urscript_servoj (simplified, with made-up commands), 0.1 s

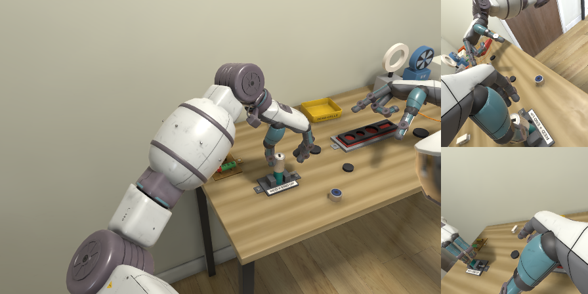R joints 19 66 32 119 107 -57 33, 602 -380 142, 1 82 -57, 100 -2 0, 85, tips 21 -14 152, 21 129 153, 8 54 93. L joints 105 20 -57 101 92 -86 -30, 648 -125 98, 1 -1 -100, 25 97 0, 53, tips 24 -18 154, 34 -91 154, 9 -91 154. Torso joints 270. Base. Camera 152 292 643, 71 -33 -62, -46 -88 -6
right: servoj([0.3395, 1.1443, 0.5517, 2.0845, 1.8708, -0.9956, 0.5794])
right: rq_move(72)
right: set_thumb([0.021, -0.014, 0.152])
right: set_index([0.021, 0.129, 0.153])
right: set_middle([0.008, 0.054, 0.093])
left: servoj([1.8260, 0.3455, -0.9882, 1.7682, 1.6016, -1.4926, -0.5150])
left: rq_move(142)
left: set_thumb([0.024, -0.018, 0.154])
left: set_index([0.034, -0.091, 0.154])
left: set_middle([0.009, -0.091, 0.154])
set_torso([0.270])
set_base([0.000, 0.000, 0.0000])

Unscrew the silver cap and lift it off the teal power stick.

right: servoj([0.3396, 1.1437, 0.5522, 2.0833, 1.8719, -0.9964, 0.5781])
left: servoj([1.8291, 0.3194, -0.9911, 1.7402, 1.6791, -1.5516, -0.6602])
left: rq_move(165)
left: set_thumb([0.025, -0.029, 0.153])
left: set_index([0.033, -0.090, 0.154])
left: set_middle([0.009, -0.090, 0.154])
set_base([0.000, 0.000, -0.0002])
